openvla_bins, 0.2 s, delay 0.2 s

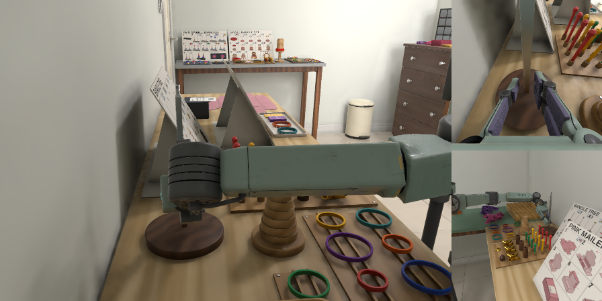R -79 101 690, -17 29 94, 98 -7 20, 28. Base. Camera 399, 0 -94 -34

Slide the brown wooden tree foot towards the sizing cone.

128 129 132 128 128 128 60 128 128 128
